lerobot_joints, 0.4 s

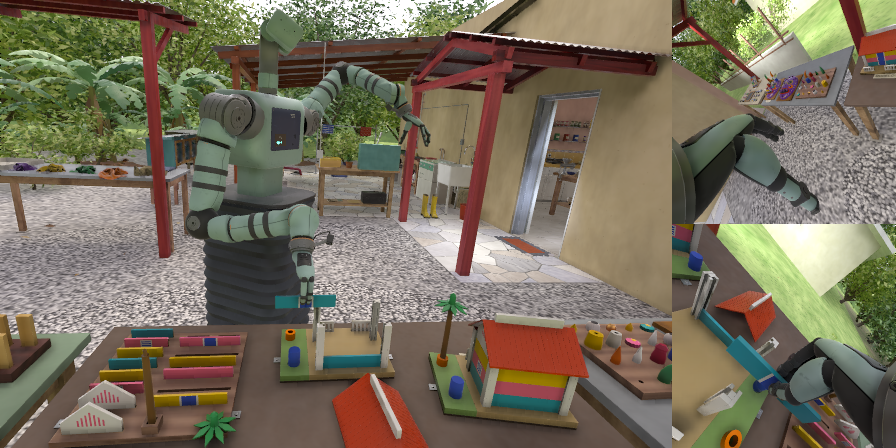R joints -7 16 -8 115 17 -111 104, 341 -345 863, 0 0 -100, 50 -87 0, 2, tips 13 31 104, 18 45 105, 4 45 105. L joints -12 135 11 114 117 -42 49, 435 354 1231, 0 0 -100, -100 0 0, 81, tips 13 10 103, 18 -89 104, 3 -90 105. Torso joints 367. Base. Camera 679 -1042 1280, -35 90 -27, 92 38 6
{"right_j1.pos": -6.5, "right_j2.pos": 16.2, "right_j3.pos": -8.0, "right_j4.pos": 114.8, "right_j5.pos": 16.6, "right_j6.pos": -111.3, "right_j7.pos": 103.9, "right_grip.pos": 2, "right_thumb_x.pos": 13.0, "right_thumb_y.pos": 30.6, "right_thumb_z.pos": 104.4, "right_index_x.pos": 17.7, "right_index_y.pos": 44.6, "right_index_z.pos": 105.4, "right_middle_x.pos": 3.9, "right_middle_y.pos": 45.4, "right_middle_z.pos": 105.2, "left_j1.pos": -12.1, "left_j2.pos": 134.8, "left_j3.pos": 11.4, "left_j4.pos": 114.5, "left_j5.pos": 116.7, "left_j6.pos": -42.1, "left_j7.pos": 49.3, "left_grip.pos": 100, "left_thumb_x.pos": 12.7, "left_thumb_y.pos": 10.3, "left_thumb_z.pos": 103.3, "left_index_x.pos": 17.8, "left_index_y.pos": -89.0, "left_index_z.pos": 104.3, "left_middle_x.pos": 3.4, "left_middle_y.pos": -89.5, "left_middle_z.pos": 105.2, "t1.pos": 367.5, "forward.pos": 0.0, "left.pos": 0.0, "turn_left.pos": 0.0}

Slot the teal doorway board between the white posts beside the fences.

{"right_j1.pos": 7.2, "right_j2.pos": 12.1, "right_j3.pos": -14.8, "right_j4.pos": 107.4, "right_j5.pos": 20.4, "right_j6.pos": -124.4, "right_j7.pos": 114.8, "right_grip.pos": 0, "right_thumb_x.pos": 13.9, "right_thumb_y.pos": 42.2, "right_thumb_z.pos": 100.2, "right_index_x.pos": 17.0, "right_index_y.pos": 36.6, "right_index_z.pos": 102.1, "right_middle_x.pos": 4.1, "right_middle_y.pos": 42.1, "right_middle_z.pos": 102.8, "left_j1.pos": -12.1, "left_j2.pos": 134.8, "left_j3.pos": 11.4, "left_j4.pos": 114.5, "left_j5.pos": 116.8, "left_j6.pos": -42.1, "left_j7.pos": 49.3, "left_grip.pos": 100, "left_thumb_x.pos": 12.7, "left_thumb_y.pos": 10.3, "left_thumb_z.pos": 103.3, "left_index_x.pos": 17.8, "left_index_y.pos": -89.0, "left_index_z.pos": 104.3, "left_middle_x.pos": 3.5, "left_middle_y.pos": -89.5, "left_middle_z.pos": 105.2, "t1.pos": 367.3, "forward.pos": 0.0, "left.pos": 0.0, "turn_left.pos": 0.0}
